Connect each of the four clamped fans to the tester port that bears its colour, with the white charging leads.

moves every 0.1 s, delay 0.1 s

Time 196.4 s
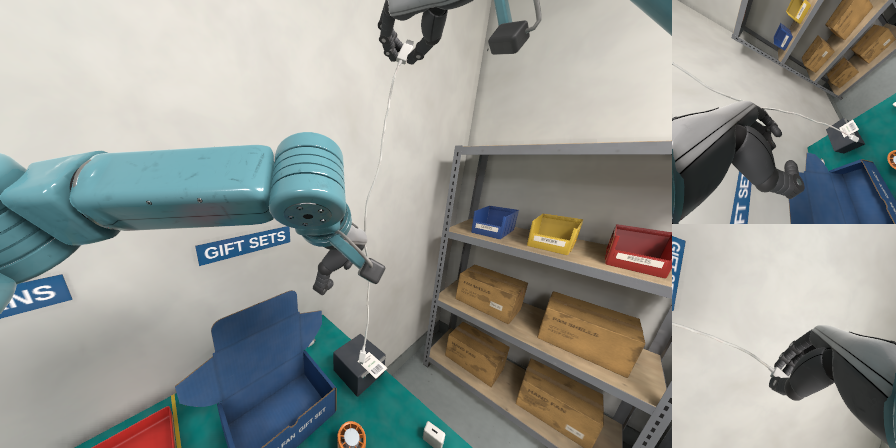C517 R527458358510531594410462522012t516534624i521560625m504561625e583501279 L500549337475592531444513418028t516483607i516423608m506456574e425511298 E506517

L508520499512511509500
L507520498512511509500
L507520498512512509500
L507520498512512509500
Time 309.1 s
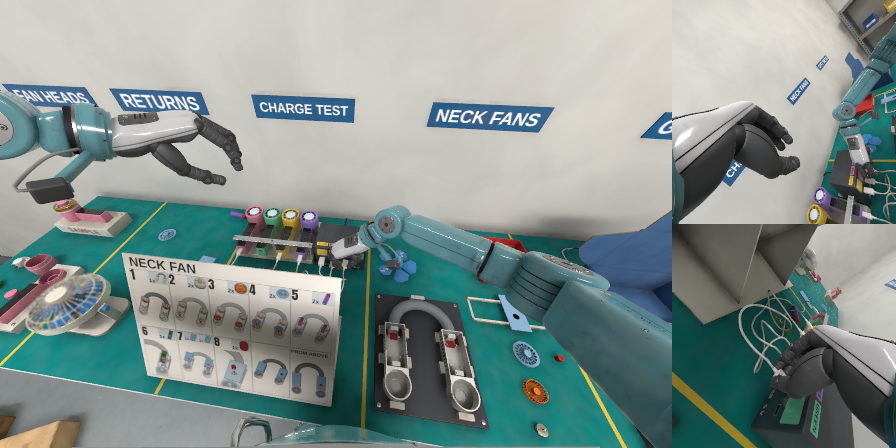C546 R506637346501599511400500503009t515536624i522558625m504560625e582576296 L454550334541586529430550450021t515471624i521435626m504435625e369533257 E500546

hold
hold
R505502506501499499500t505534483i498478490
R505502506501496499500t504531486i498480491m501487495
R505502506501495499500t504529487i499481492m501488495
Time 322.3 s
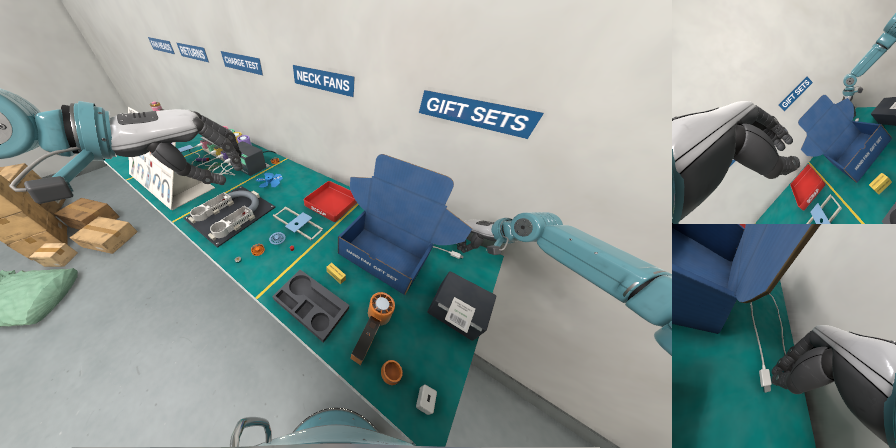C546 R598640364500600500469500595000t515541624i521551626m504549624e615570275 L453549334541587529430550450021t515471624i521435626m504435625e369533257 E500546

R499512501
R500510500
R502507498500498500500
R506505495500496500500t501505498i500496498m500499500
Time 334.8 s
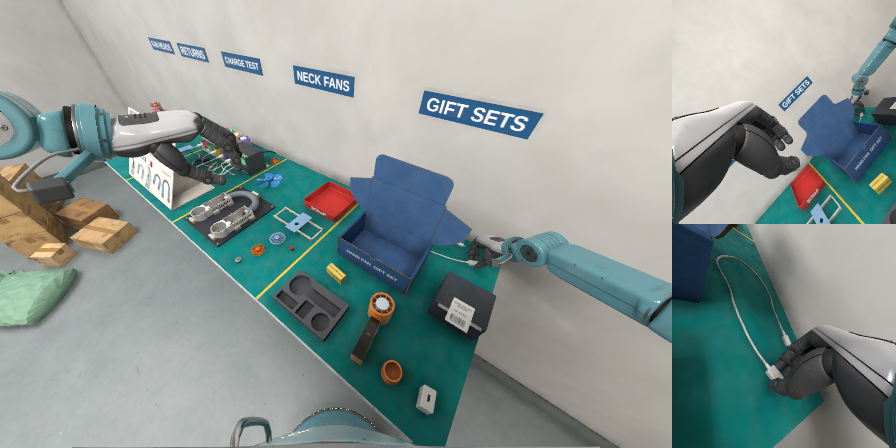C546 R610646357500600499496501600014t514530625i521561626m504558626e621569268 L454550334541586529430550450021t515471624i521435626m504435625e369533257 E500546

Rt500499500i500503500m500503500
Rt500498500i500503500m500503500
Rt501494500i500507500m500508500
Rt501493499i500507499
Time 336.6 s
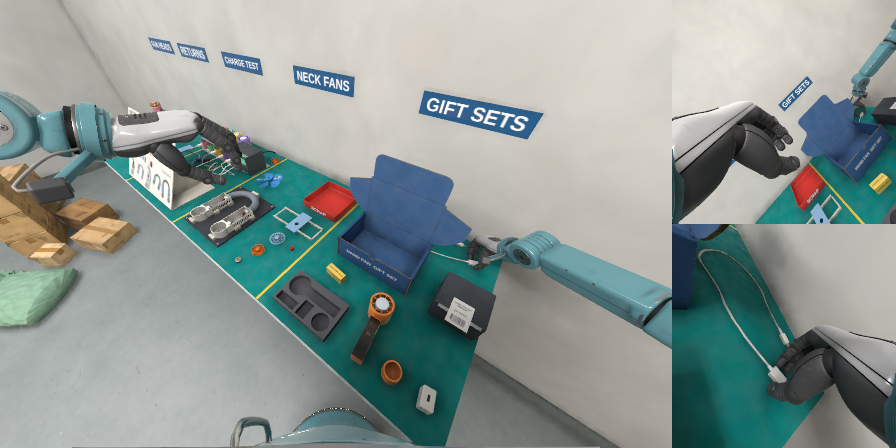C546 R609647357500600500513500599026t515526624i521566625m504567625e620571267 L453550334541587529430550450021t515471624i521435626m504435625e369533257 E500546

R499500500500504500500
R499500500500502500500
hold
hold
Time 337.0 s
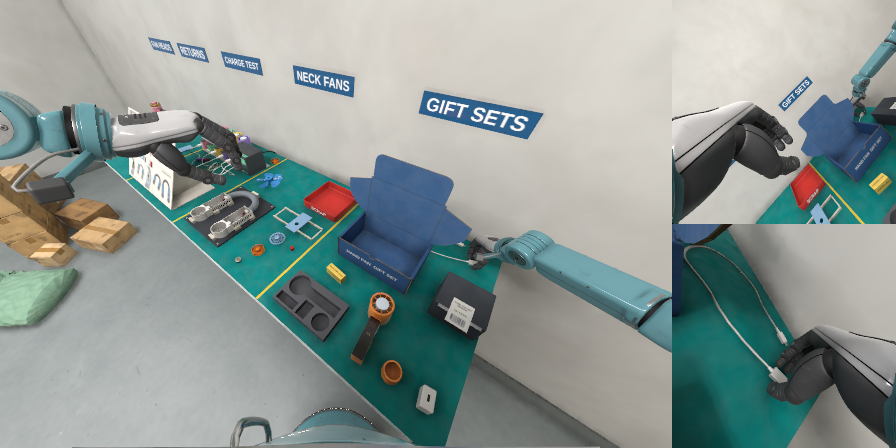C546 R608646357500600500519500598027t515526624i521567626m504567625e619572267 L453550334541587529430550450021t515471624i521435626m504435625e369533257 E500546

R501501500500502500500i500501500
R501502500500505500500
R501502500500506500500
R500503500500505499500i500501500
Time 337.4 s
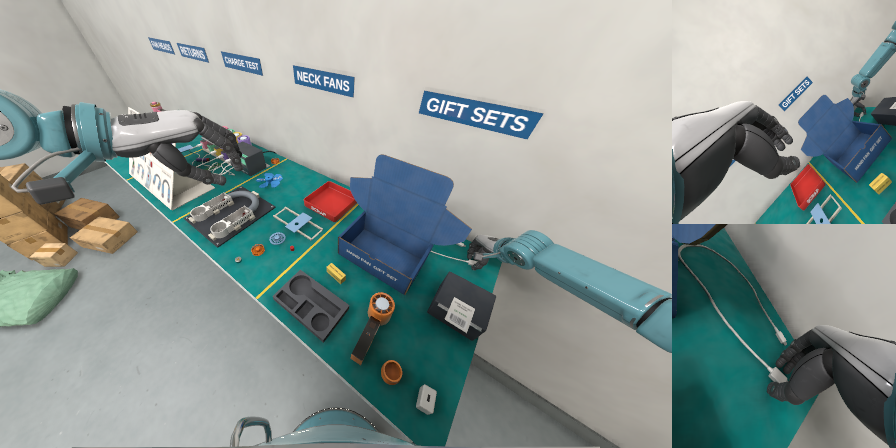C546 R608647357500600500524500597026t515526624i521567625m504567625e619572267 L454550334541586529430550450021t515471624i521435626m504435625e369533257 E500546

hold
Ri500502500
hold
Rt501501500
Rt501502500i500499500m500497500
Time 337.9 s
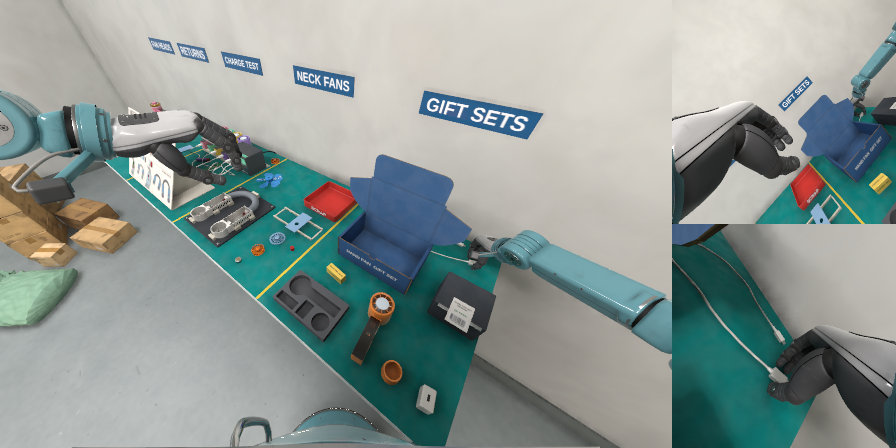C546 R608647358500600500527500596027t514526624i521567625m504567625e619573268 L454550334541586529430550450021t515471624i521435626m504435625e369533257 E500546

Rt501504500i500496500m500495500
hold
Rt501505500i500496500m500495500
R501503500t501505500i500496500m500495500
R501503500500501500500t501506500i500496500m500495500
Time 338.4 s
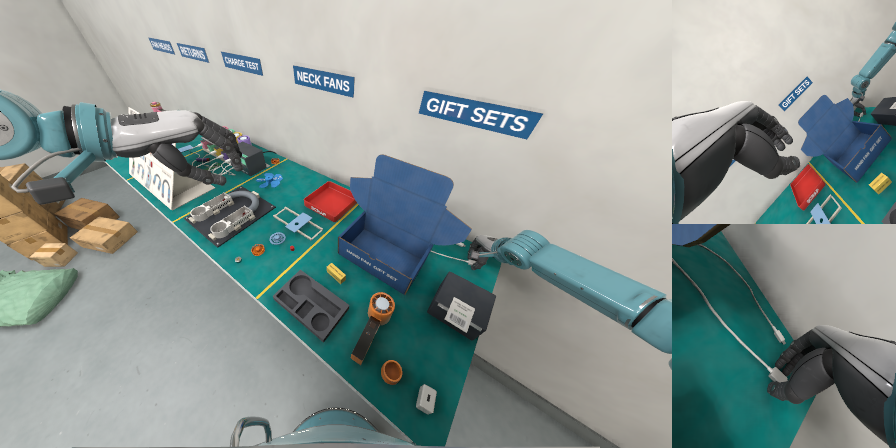C546 R608647357500600500527500596020t515527625i521563625m504561625e619573268 L454550334541586529430550450021t515471624i521435626m504435625e369533257 E500546

Ri500496500m500495500
R500503501500500500500t500507500i500495500m500495500
Rt500502499i500495500m500497500
Rt501507498i500498499m500499499
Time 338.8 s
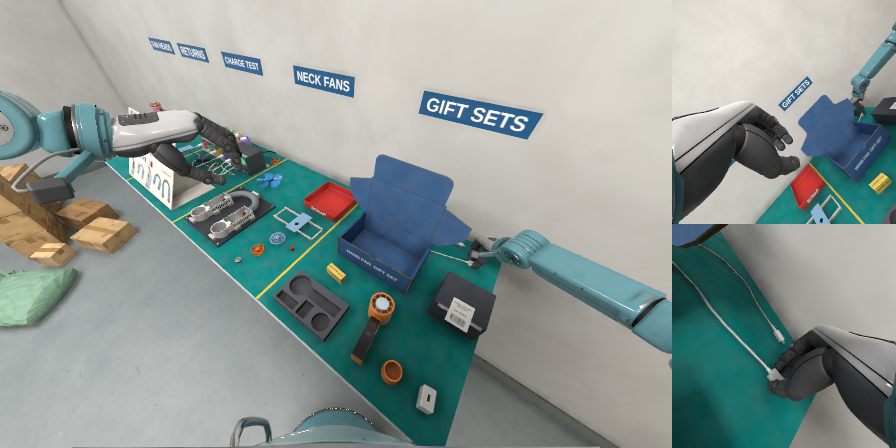C546 R609646358500600499527501596015t515528625i521559626m504556626e619573268 L454550334541586529430550450021t515471624i521435626m504435625e369533257 E500546

Rt501513496i499496498m500498498
Rt502518495i499494497m501497498
hold
Rt502515496m501495498
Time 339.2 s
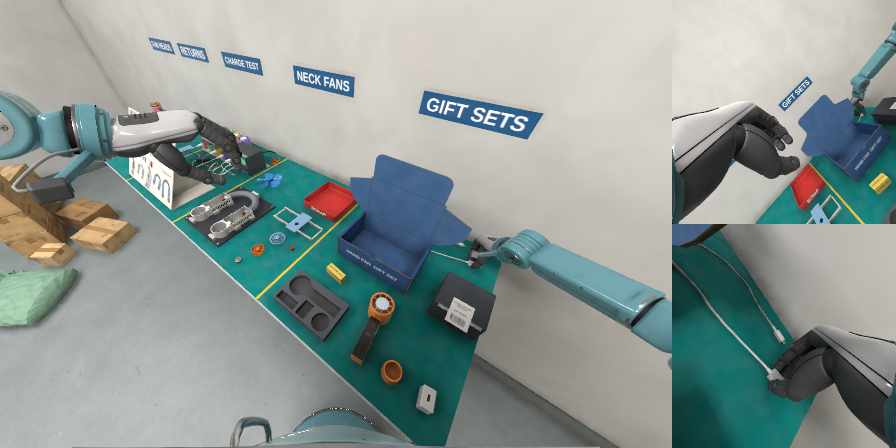C546 R608647357500600499527501596013t515530624i521559625m504557625e619573268 L454550334541586529430550450021t515471624i521435626m504435625e369533257 E500546

Ri500493498m500495498
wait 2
R500502500t502521493i499489496m500493497 Lt500503500i500497500m500497500
Rt502522493
R500500500t502523492i499488495m500492496
R501499500
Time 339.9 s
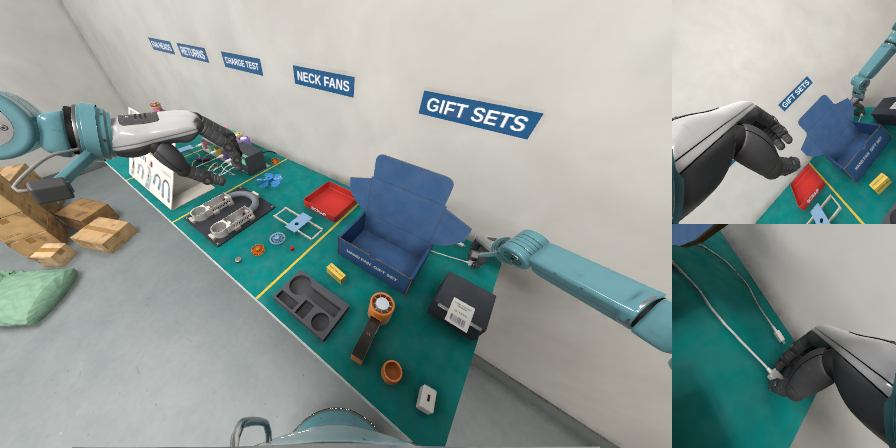C546 R608647357500600499527501596012t515531624i520559625m504557625e619573268 L454550334541586529430550450026t515474624i521433626m504432625e369533257 E500546

R501497500i500487495
R500494500
R502491499
R504487498501500500500e508490496
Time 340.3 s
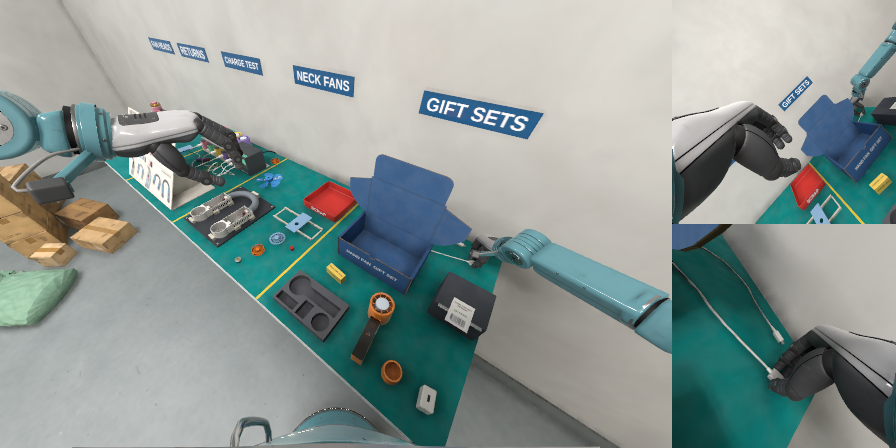C546 R609645357500600500527500596012t515531624i521558625m503557625e620572267 L453550334541587529430550450027t515474624i521432626m504432625e369533257 E500546

R507474497502499500500e513483492
R508461496503499499500e516479488
R507452497505500499500e516477487
R504451498506500499500
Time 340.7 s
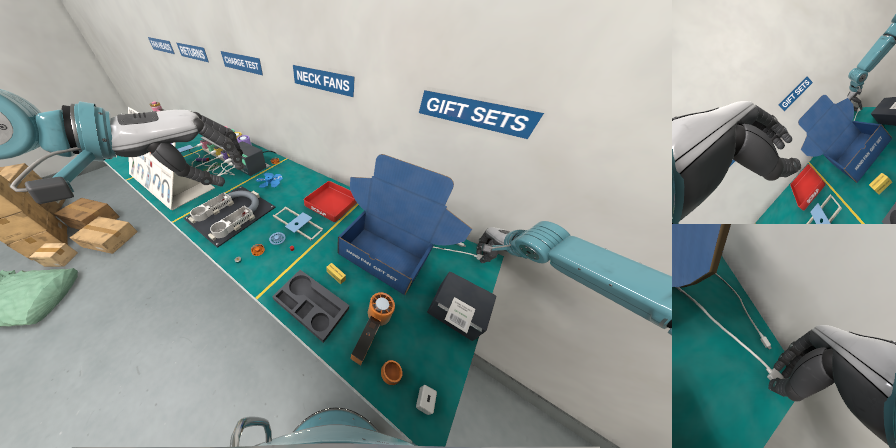C546 R612629356501600505527495596012t515531624i521558625m503557625e626563263 L453549334541586529430550450027t515474624i521432626m504432625e369533257 E500546

R501450501507499498500
R498450502508499498500
R497450502508500498500
R497450501509500498500
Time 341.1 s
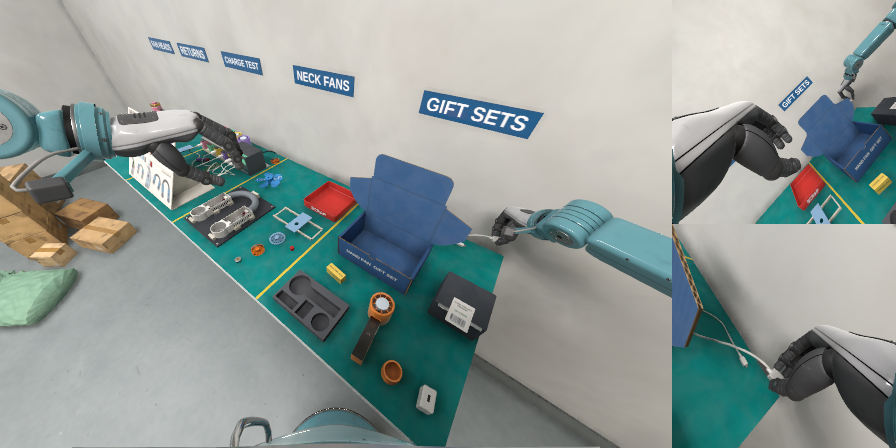C546 R612611357504599515526485596012t515531624i521558625m503557625e630555258 L453549334541586529430550450027t515474624i521432626m504432625e369533257 E500546

R498449501509499498500
R498450500509499498500
R499450499509500498500
R499450499509500498500
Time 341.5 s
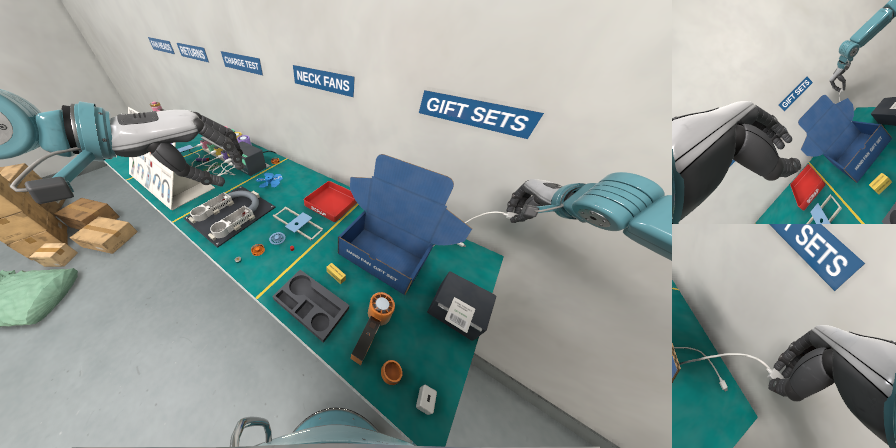C546 R611589357506596528524471593012t515531624i521558625m503557625e633549254 L453549334541587529430550450027t515474624i521432626m504432625e369533257 E500546

R500450499508499498500
R500450499508499498500
R499451500509500498500
R499451501509500498500
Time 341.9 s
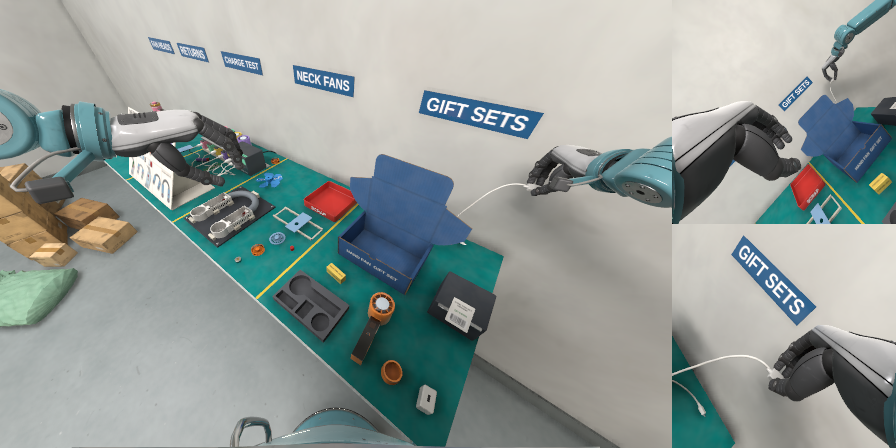C546 R611567357509591540523459588012t515531624i521558625m503557625e634544251 L453549334541587529430550450027t515474624i521432626m504432625e369533257 E500546

R498450502509499498500
R497450503509499498500e499493506
R497451502509500498500
R498450502509500498500
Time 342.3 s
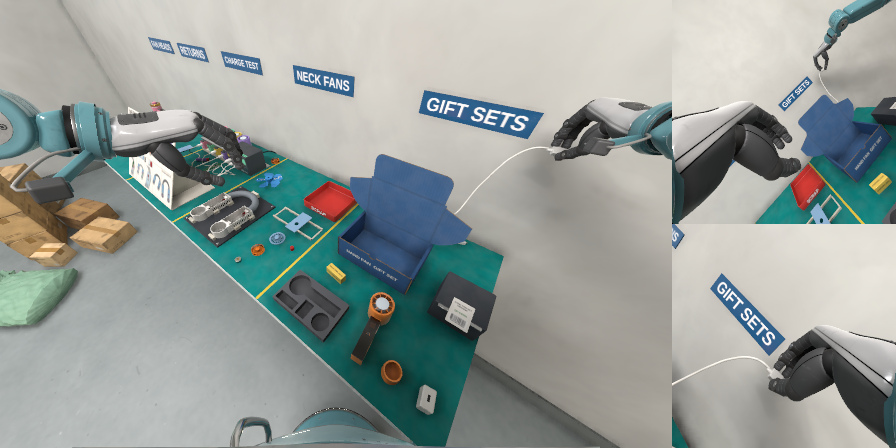C546 R610543359512584553521446581012t515531624i521558625m503557625e634541253 L453549334541587529430550450027t515474624i521432626m504432625e369533257 E500546

R498450502509500498500
R497451502510500498500
R497451501511501498500
R498450500511502498500
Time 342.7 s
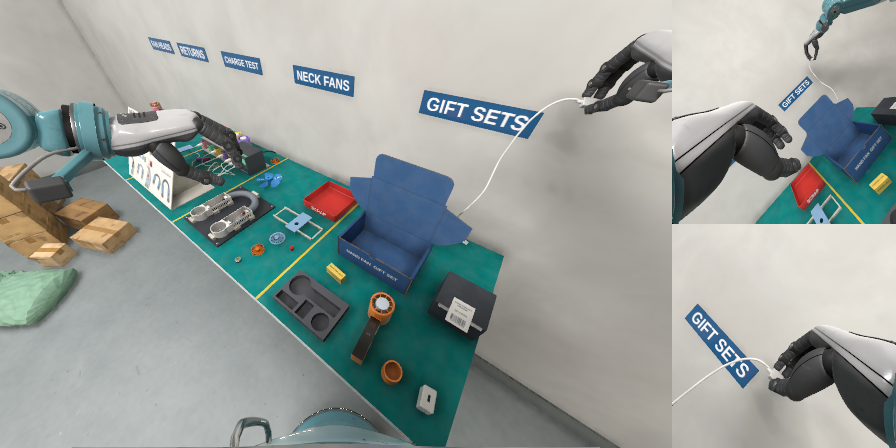C546 R609524359514577563519436574012t515531624i521558625m503557625e632541259 L453549334541587529430550450027t515474624i521432626m504432625e369533257 E500546

R498450499511502499500
R498451499511503499500
R498452498511503499500e493491516
R499452497512503499500
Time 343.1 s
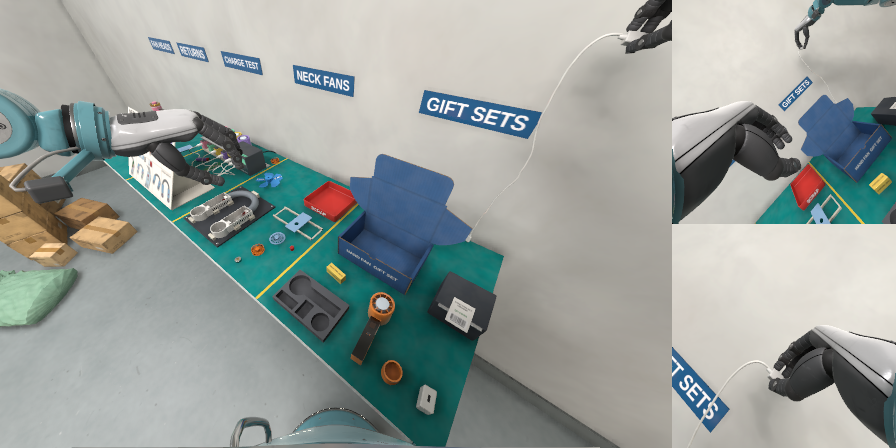C546 R608500359518564575521423561012t515531624i521558625m503557625e629538267 L453550334541587529430550450027t515474624i521432626m504432625e369533257 E500546

R500452495512503499500
R500452495512504499500
R500452495512504499500
R501452494512504499500
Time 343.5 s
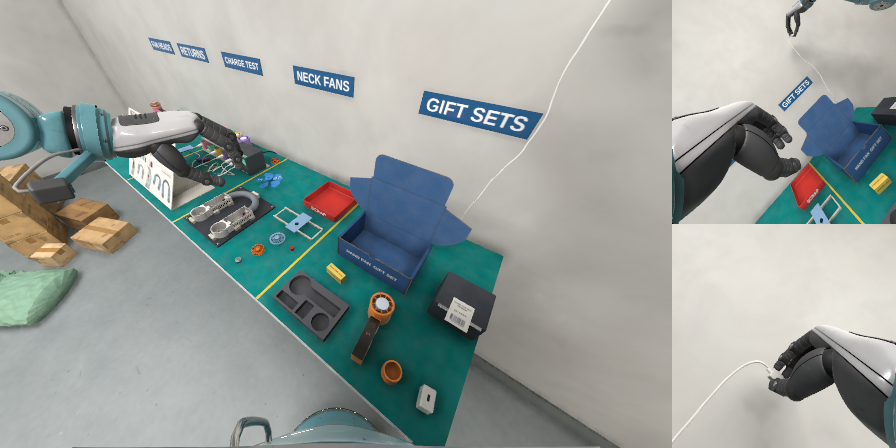C546 R608479358522550584523414545012t515531624i521558625m503557625e625534274 L453550334541587529430550450027t515474624i521432626m504432625e369533257 E500546

R502452492512503499500e491485512
R502453491512502499500e493483509
R501456491512501497500 L502502500502501502500
R499460491512500496500 L504504501505502505500
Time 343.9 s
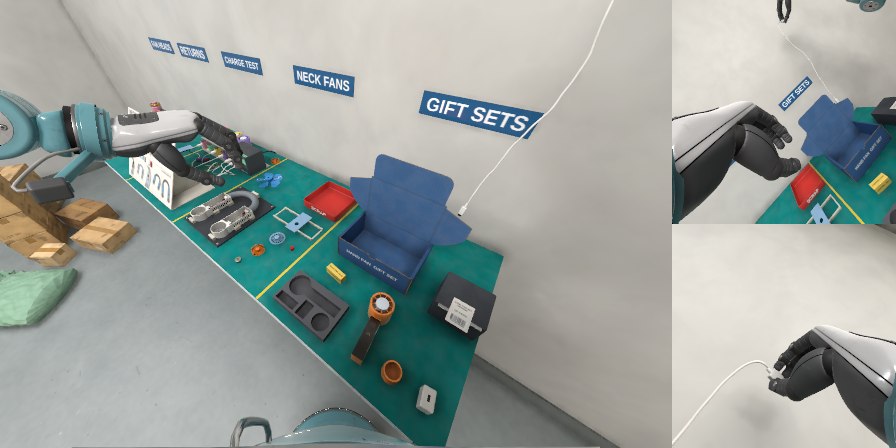C546 R609458354526535590522407529012t515531624i521558625m503557625e621527278 L454550334540587530429550451027t515474624i521432626m504432625e369533257 E500546

R498467490510498495500 L506507501508504508500
R497476490508496494500 L507509501510505509500
R498487493505497495500 L505507501507503506500
hold
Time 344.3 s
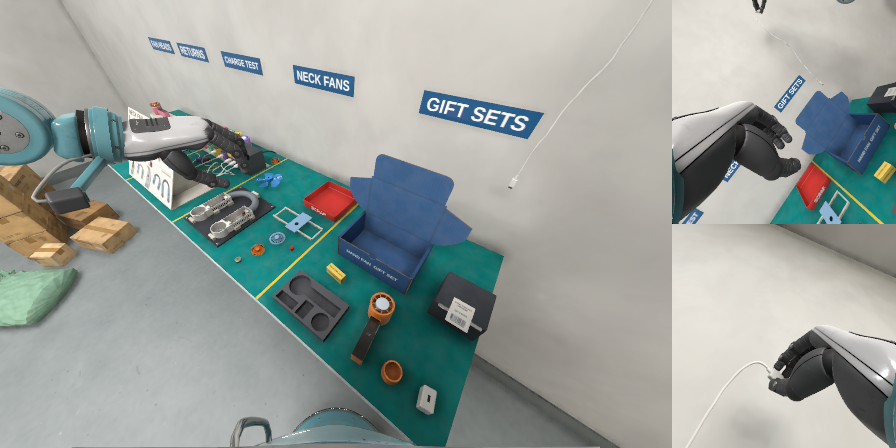C546 R608447351525523594515403519012t515531624i521558625m503557625e620524279 L456553335533587537421547460027t515474624i521432626m504432625e370533259 E500546

L501500500
hold
R500500500
hold
